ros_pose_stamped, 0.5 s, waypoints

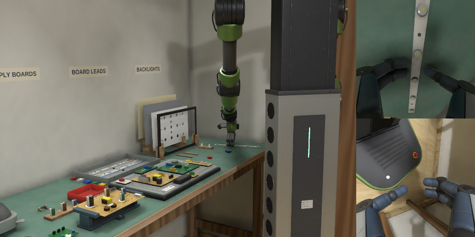R 127 -146 555, 13 66 -74, 39 65 65, 28, tips 0 -23 129, 12 22 131, -12 22 131. L 641 31 780, 5 -3 -100, 88 -48 6, 28, tips 0 23 130, 12 -22 130, -12 -22 131. Base. Camera -1396 683 1267, 98 -16 -15, -16 -99 -2
right_pose: {position: {x: 0.1274, y: -0.1464, z: 0.5552}, orientation: {x: -0.210, y: -0.909, z: -0.360, w: 0.010}}
right_gripper: {position: 0.0281}
right_thumb: {thumb_x: 0.0000, thumb_y: -0.0231, thumb_z: 0.1294}
right_index: {index_x: 0.0115, index_y: 0.0219, index_z: 0.1306}
right_middle: {middle_x: -0.0115, middle_y: 0.0222, middle_z: 0.1309}
left_pose: {position: {x: 0.6407, y: 0.0307, z: 0.7804}, orientation: {x: 0.860, y: 0.510, z: 0.014, w: 0.025}}
left_gripper: {position: 0.0279}
left_thumb: {thumb_x: 0.0000, thumb_y: 0.0230, thumb_z: 0.1298}
left_index: {index_x: 0.0115, index_y: -0.0220, index_z: 0.1305}
left_middle: {middle_x: -0.0115, middle_y: -0.0220, middle_z: 0.1305}
base: {forward: 0.0000, left: 0.0000, turn_left: 0.000}

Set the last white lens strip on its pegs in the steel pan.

right_pose: {position: {x: 0.1275, y: -0.1463, z: 0.5552}, orientation: {x: -0.210, y: -0.909, z: -0.359, w: 0.010}}
right_gripper: {position: 0.0283}
right_thumb: {thumb_x: 0.0000, thumb_y: -0.0232, thumb_z: 0.1294}
right_index: {index_x: 0.0115, index_y: 0.0218, index_z: 0.1306}
right_middle: {middle_x: -0.0115, middle_y: 0.0223, middle_z: 0.1309}
left_pose: {position: {x: 0.6406, y: 0.0304, z: 0.7789}, orientation: {x: 0.860, y: 0.510, z: 0.014, w: 0.025}}
left_gripper: {position: 0.0174}
left_thumb: {thumb_x: 0.0000, thumb_y: 0.0180, thumb_z: 0.1288}
left_index: {index_x: 0.0115, index_y: -0.0170, index_z: 0.1303}
left_middle: {middle_x: -0.0115, middle_y: -0.0170, middle_z: 0.1304}
